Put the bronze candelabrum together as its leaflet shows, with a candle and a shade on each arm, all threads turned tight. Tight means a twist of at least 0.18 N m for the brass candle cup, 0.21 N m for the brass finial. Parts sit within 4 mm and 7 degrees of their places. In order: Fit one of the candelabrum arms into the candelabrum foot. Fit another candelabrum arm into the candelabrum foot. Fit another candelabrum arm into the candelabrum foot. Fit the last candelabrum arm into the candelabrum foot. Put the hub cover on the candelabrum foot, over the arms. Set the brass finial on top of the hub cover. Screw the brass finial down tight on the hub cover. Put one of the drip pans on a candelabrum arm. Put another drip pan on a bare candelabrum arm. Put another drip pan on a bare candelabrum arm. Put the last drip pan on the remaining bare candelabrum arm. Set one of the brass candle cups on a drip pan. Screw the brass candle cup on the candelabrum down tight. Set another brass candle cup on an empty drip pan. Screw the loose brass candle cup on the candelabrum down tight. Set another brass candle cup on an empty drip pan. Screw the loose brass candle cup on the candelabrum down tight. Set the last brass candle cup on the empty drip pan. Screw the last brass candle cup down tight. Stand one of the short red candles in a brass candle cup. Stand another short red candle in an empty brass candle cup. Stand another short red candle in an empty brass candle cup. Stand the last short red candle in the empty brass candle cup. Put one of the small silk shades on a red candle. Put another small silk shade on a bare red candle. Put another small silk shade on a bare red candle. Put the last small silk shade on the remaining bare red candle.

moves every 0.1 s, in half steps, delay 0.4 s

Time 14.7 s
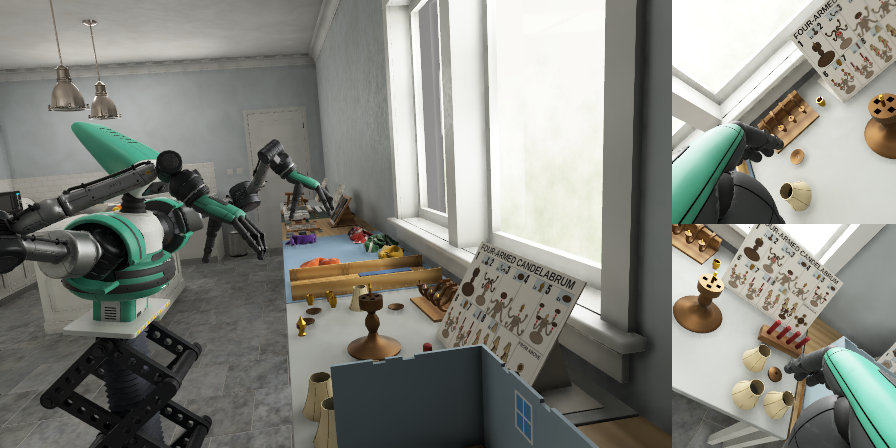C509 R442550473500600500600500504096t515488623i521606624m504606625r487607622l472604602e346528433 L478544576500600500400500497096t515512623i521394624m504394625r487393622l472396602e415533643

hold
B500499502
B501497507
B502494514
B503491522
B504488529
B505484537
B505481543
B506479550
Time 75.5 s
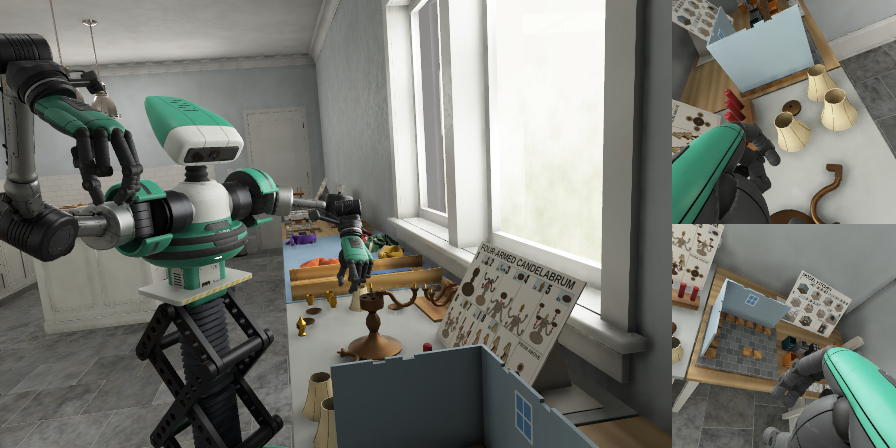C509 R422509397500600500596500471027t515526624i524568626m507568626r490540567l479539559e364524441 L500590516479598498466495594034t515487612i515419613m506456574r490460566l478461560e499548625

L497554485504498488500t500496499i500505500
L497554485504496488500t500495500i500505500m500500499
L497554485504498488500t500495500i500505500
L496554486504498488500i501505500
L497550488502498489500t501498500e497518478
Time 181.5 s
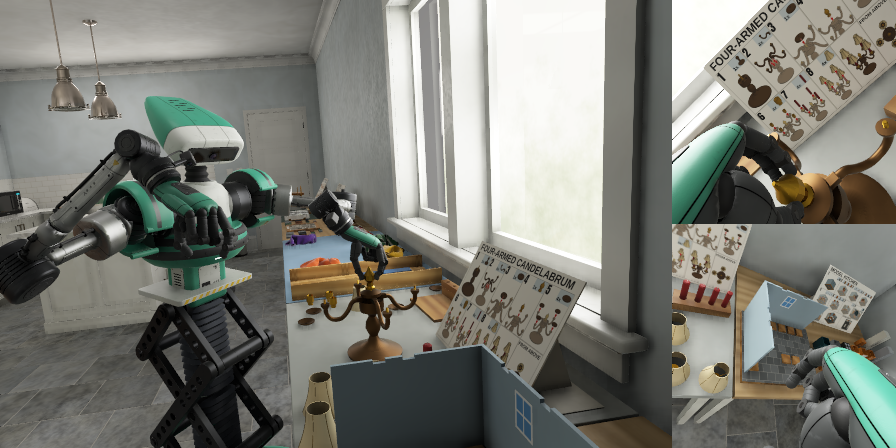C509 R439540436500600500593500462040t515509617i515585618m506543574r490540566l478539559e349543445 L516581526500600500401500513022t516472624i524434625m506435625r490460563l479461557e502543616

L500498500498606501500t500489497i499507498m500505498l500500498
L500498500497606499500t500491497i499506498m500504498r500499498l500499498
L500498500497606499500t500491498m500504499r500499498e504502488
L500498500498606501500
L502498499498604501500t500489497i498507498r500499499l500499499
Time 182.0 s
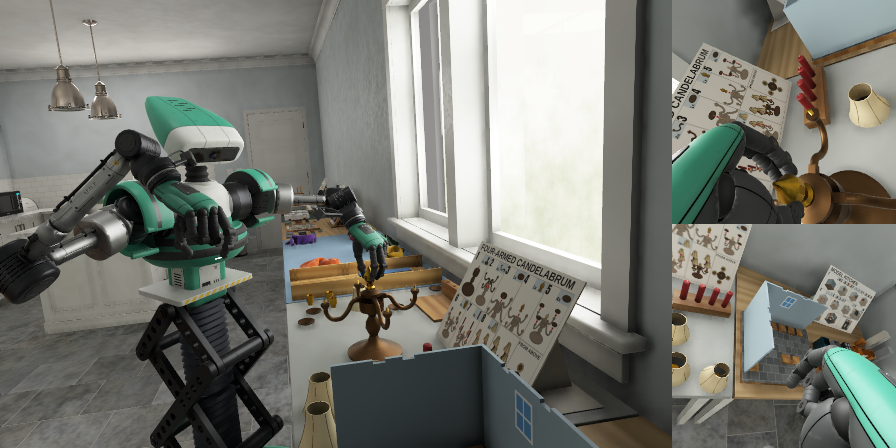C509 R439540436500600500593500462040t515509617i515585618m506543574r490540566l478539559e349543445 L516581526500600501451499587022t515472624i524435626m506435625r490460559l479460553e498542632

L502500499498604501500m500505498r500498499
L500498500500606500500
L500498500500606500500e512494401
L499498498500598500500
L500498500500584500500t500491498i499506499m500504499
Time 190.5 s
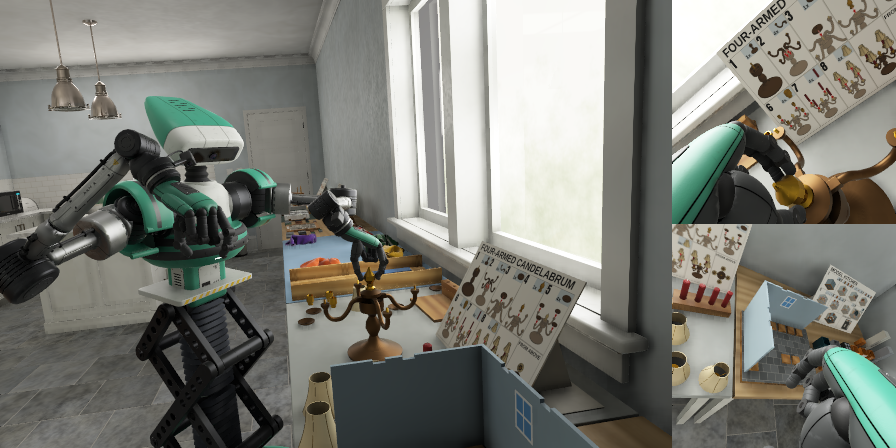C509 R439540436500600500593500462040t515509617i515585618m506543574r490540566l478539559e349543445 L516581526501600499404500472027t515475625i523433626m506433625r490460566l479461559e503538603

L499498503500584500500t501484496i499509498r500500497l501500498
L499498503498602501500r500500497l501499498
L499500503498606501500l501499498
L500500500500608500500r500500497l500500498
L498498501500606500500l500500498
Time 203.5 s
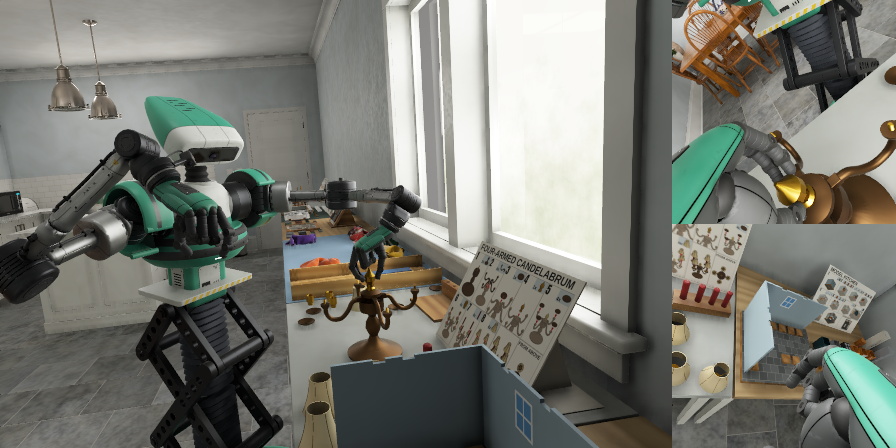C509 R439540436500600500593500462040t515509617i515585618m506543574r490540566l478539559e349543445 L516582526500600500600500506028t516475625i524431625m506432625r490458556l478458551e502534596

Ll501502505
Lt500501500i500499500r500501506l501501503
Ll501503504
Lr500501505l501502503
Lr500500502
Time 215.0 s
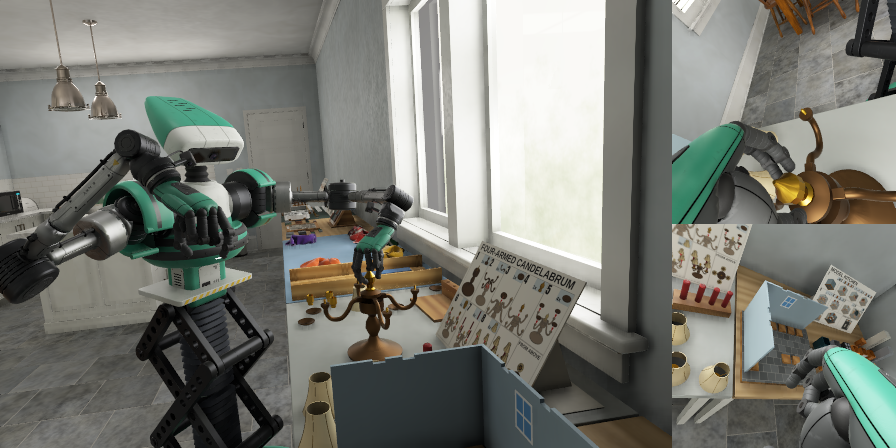C509 R439540436500600500593500462040t515509617i515585618m506543574r490540566l478539559e349543445 L517582526501600501570499571036t515479624i524428625m506428625r490459564l479461559e503537616

L497498502497404499500
L496498501500406500500e493478519
L497498499500406500500
L499498498500404500500
L499502498500402500500
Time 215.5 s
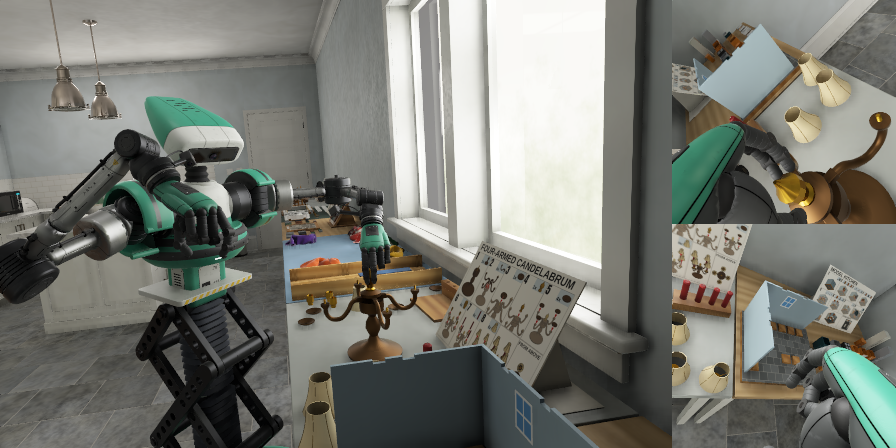C509 R439540436500600500593500462040t515509617i515585618m506543574r490540566l478539559e349543445 L516582526500600500488500599036t515479624i524428625m506428625r490459566l479461560e499532633

L502500499500400500500e518492436
L502500499502398499500
L502500499503398501500t500498500i499502500m500502500
L500500500503402501500t500495500i499505500m500505500
L498500501503412501500i500505500e505500413
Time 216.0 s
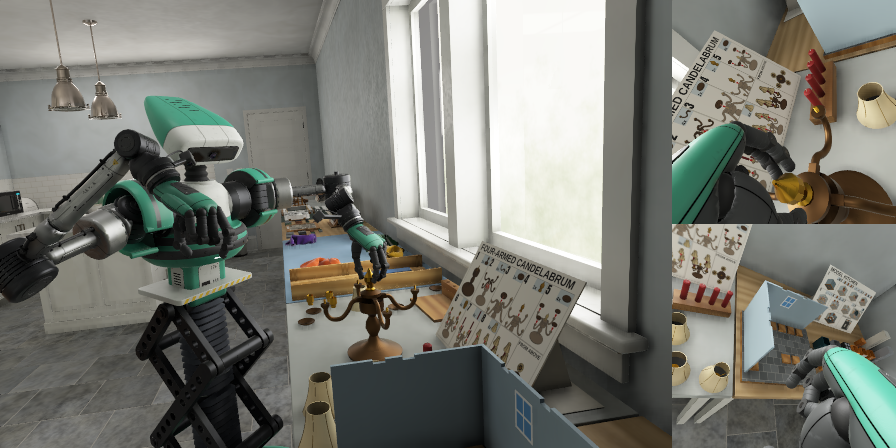C509 R439540436500600500593500462040t515509617i515585618m506543574r490540566l478539559e349543445 L516582526500600499417500556036t515479624i524428625m506428625r490459566l479461560e501530626

L498500501503438501500t500495500i500505500m500505500
L500498500502466499500t500496500i500504500m500504500
L501500502502492499500t500497499i500502499m500501499
L499500503503512501500t501491497i499504498m500503498r500500498l500500498
L499500503501548502500t502485496i499507498m500506498r500500497l500500497
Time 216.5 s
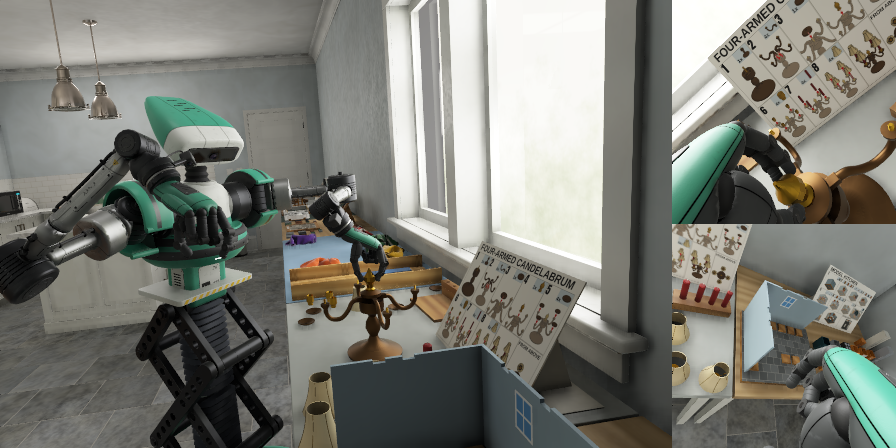C509 R439540436500600500593500462040t515509617i515585618m506543574r490540566l478539559e349543445 L516582526500600499402500482026t515474624i524433626m506433625r490459566l479461560e503530607

L501500502500582500500t501484496m500506498e497494579
L501500502500602500500i499508498m500506498r500500497l501500497
L500500500498608501500i499508498r500500497
L500500500498610501500i499509498m500506498l501499498e481502584
L500500500498608501500t499485496r499500497l500500498
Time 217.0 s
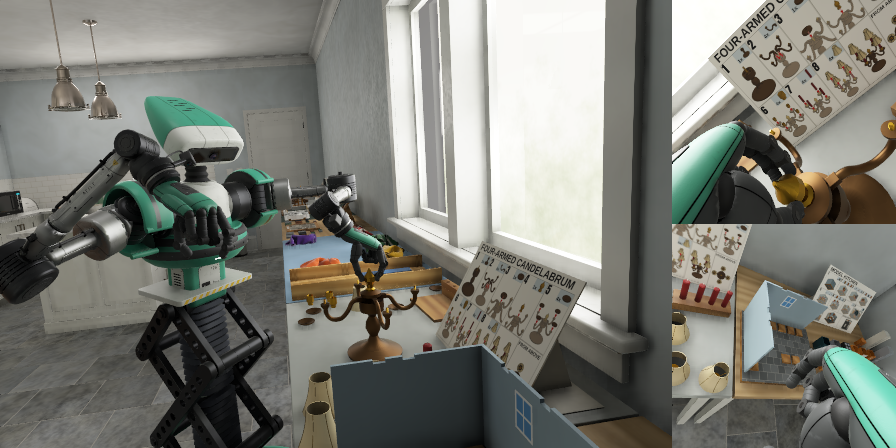C509 R439540436500600500593500462040t515509617i515585618m506543574r490540566l478539559e349543445 L516582526500600500400500508022t516472624i524434625m506435624r490460563l479461557e503529613

L500500500498604501500
L500500500498598501500r500499497l500500498
L500500500498594501500
L500500500498594501500t498487496m500505498l500499498
L500500500498596501500
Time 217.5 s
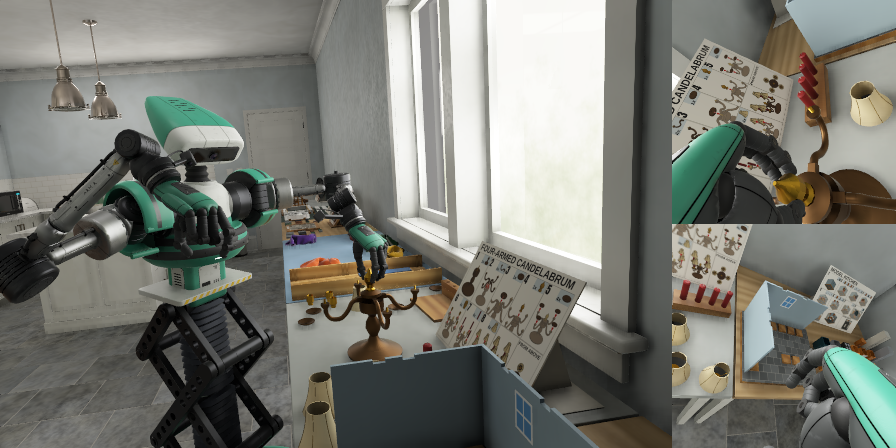C509 R439540436500600500593500462040t515509617i515585618m506543574r490540566l478539559e349543445 L516582526500600501449499586022t517471624i524434625m506435625r490460559l479460554e499530632

L500500500498602501500i499508498r499499499l500499499e515516447
L500500500500608500500t498488497l500499499
L500500500499610498500r499499499
L499500498497606499500t498488496r500499499
L500500500500596500500e505500409
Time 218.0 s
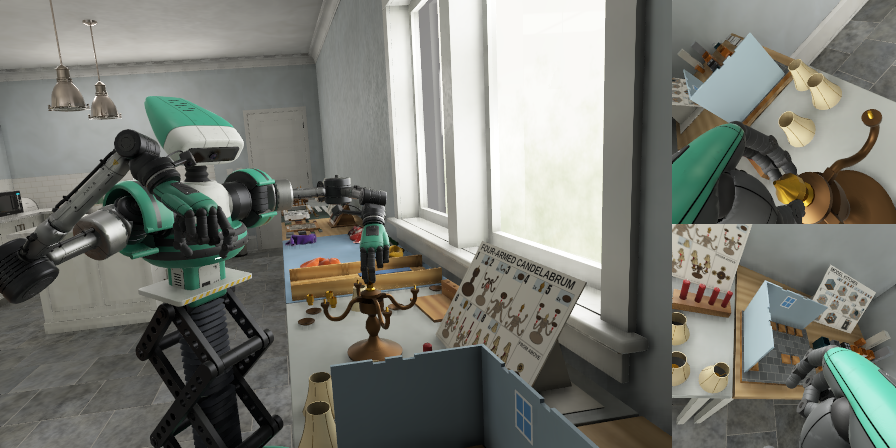C509 R439540436500600500593500462040t515509617i515585618m506543574r490540566l478539559e349543445 L516582526500600501531499595022t516471624i524434625m506435625r490458557l478459551e501534627

L500500500500578500500t498492498i499505499m500503499
L500498500502550499500t500499500i500501500m500501500
L498498501502526499500t500501500i500499500m500499500r500501500
Lt500501500i500498500m500498500
Lt499501500i500498500m500497500
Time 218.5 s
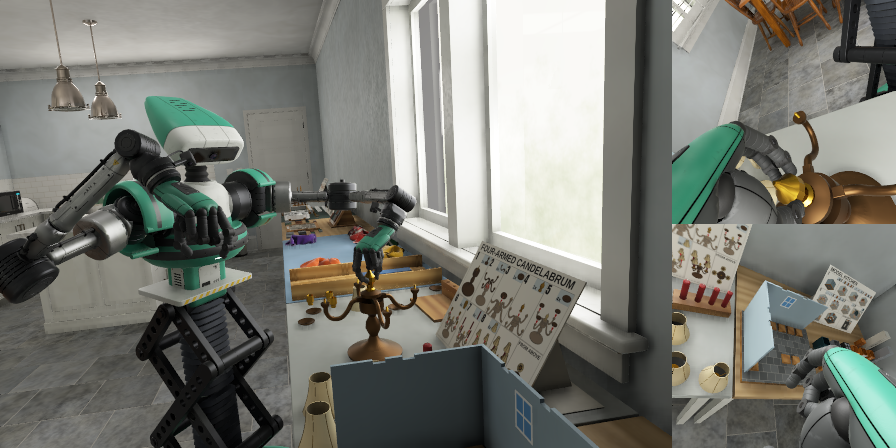C509 R439540436500600500593500462040t515509617i515585618m506543574r490540566l478539559e349543445 L516582526500600500593500537022t516472624i524434626m506435625r490457556l478458551e503536605

L501500502500500500500t499502500i500497500m500497500
L500500500t499505500i500496500m500495500r500500503l500501502
Lt499504500m501497500r500501503l501502505
Lm501498500r500501507l500501504
Lt499501500
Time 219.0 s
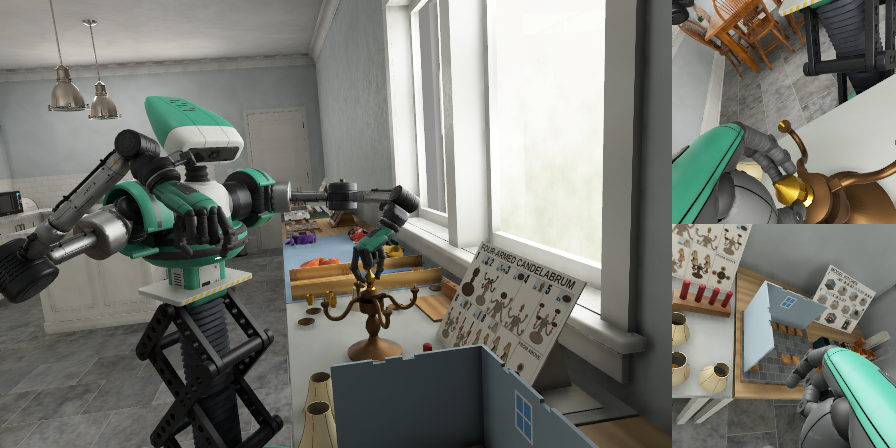C509 R439540436500600500593500462040t515509617i515585618m506543574r490540566l478539559e349543445 L516582526500600500597500526028t517474624i524431626m505431625r490458556l478458551e503536601

L500500500500490500500r500500503l500500502
L500500500500480500500r500500502
L500498500500472500500r500500502
L500498500500472500500r500500502l500500502
L501498502500472500500r500500502e501494531
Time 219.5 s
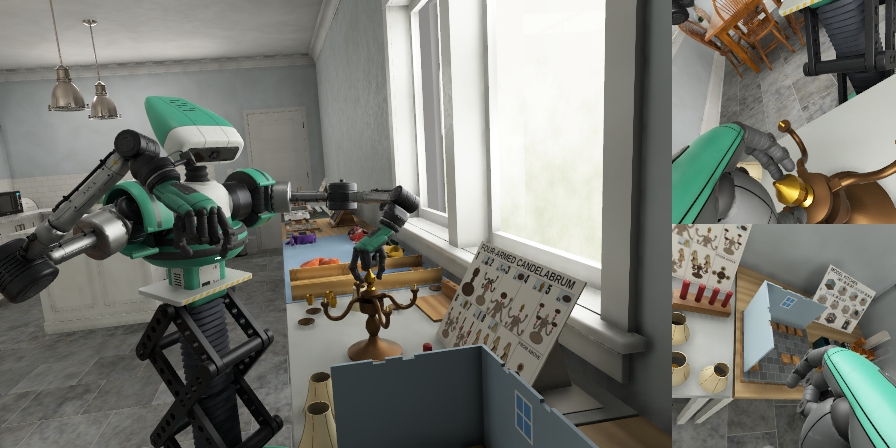C509 R439540436500600500593500462040t515509617i515585618m506543574r490540566l478539559e349543445 L516582526500600500596500528035t515478624i524428626m506428625r490459563l478460556e503536602

L501500502500470500500t500499500i500503499m500501500l501501502
L500498500499470498500t500493500i500506499m500507500
L498500501498472501500t500490500i500505500m500510500
L498500501498480501500t500496500i500504500m500504500
L500500500500492500500i499500500
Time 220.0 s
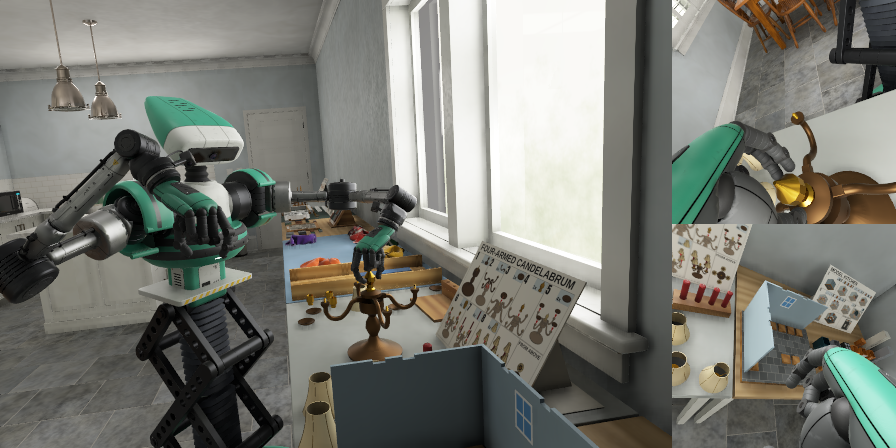C509 R439540436500600500593500462040t515509617i515585618m506543574r490540566l478539559e349543445 L517582526500600501586500552035t515478624i524429625m506428625r490460566l478461558e503536609

L500500500t502488497i499505499m500505498r500500498l500499499
L500500500500502500500t503477492i498510497m499511495r500500497l500500497
L500500500500528500500t504473490i498513496m499513495r500500497l501500497
L500500500500562500500m499513495r500500497l501499497
L499500498500582500500t503474491i499514496m500513495r500500497l501499498e497496418
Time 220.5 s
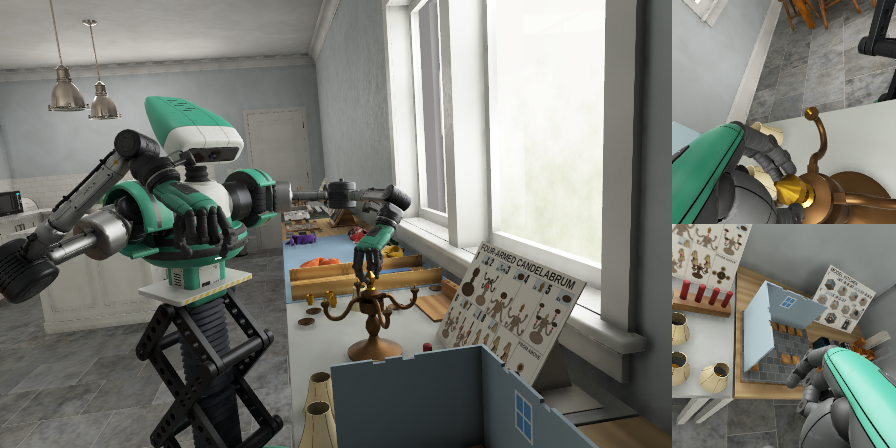C509 R439540436500600500593500462040t515509617i515585618m506543574r490540566l478539559e349543445 L516582526500600500578500563024t515473624i524433625m507434625r490460566l479461559e503536613

L497500499500588500500t501474491r500500497l500500498
L498500501502588499500t499474490r500500497l500500498
L499500503502586499500e484488422
L499498503500560500500t499475491m500511496r500499497l500499498
L499498503500528500500t499482494i498510497m500508497r500500498
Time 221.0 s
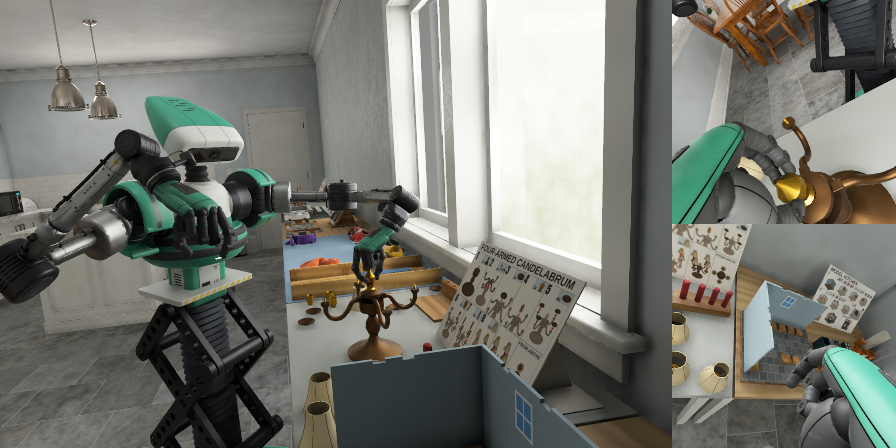C509 R439540436500600500593500462040t515509617i515585618m506543574r490540566l478539559e349543445 L516582525500600500599500516021t518471624i524433625m506436625r490460561l479460554e503536598

L499500503500504500500t500492498i499504499m500504499r499500500l501500500
L499500503500494500500t500501500i500499500m500500499r500500502l500501501
L499500503500492500500m500499500
L501500502t500501500i500498500m500498500
Lt501501500i500498500m500498500
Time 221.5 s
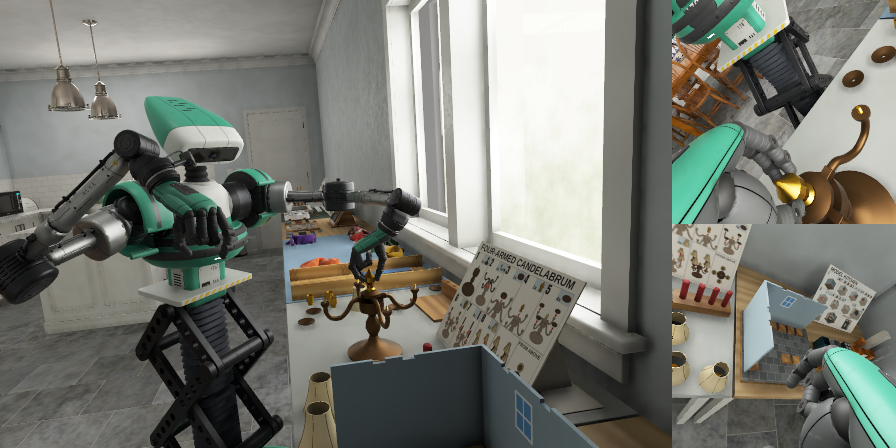C509 R439540436500600500593500462040t515509617i515585618m506543574r490540566l478539559e349543445 L516582525500600500597500474022t517471624i524433625m506435625r490460558l479459552e501534587

Lt501504500i500496500m500496500l500500501
Lt500505500i500496500m500494500r500500502l500500503
Lt498504500i500498500m500496500r500500504
Ll500500503
L498498501500494500500r499500503l500500503
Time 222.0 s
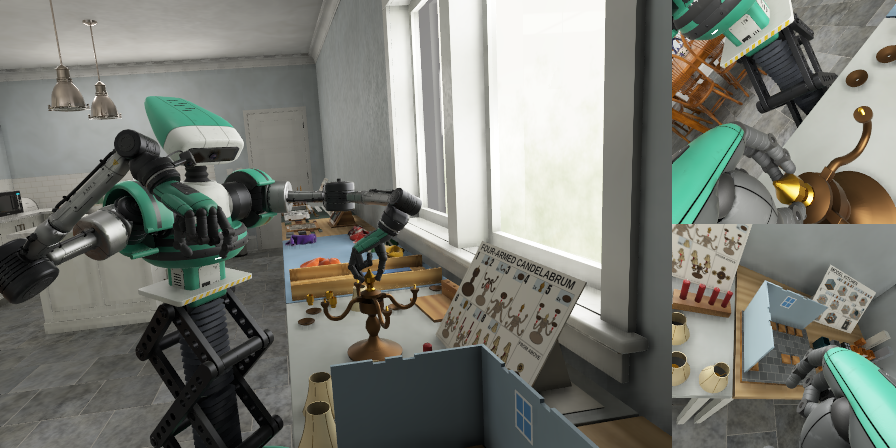C509 R439540436500600500593500462040t515509617i515585618m506543574r490540566l478539559e349543445 L516582526500600500597500477029t517475624i524430625m506432625r491459560l478460553e501534588

L498498501500486500500
L500500500500460500500r500500502
L500500500500430500500l501500501e513504563
L501498502500410500500
L499498503500404500500t500499500i500501500m500501500
